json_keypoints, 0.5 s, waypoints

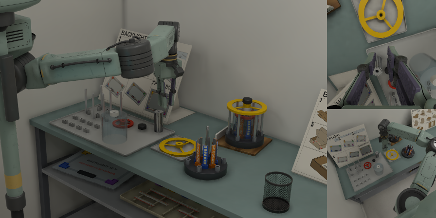R 728 -143 149, -1 -1 -100, -96 29 0, 23. Camera -604 -1301 827, 70 61 -37, 67 -75 2
{"arm": {"points": [728.8, -142.6, 268.8, 748.7, -149.6, 148.7, 707.4, -137.1, 148.9]}}

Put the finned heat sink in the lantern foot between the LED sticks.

{"arm": {"points": [760.1, -73.9, 268.8, 793.4, -84.8, 148.9, 727.1, -63.9, 148.7]}}
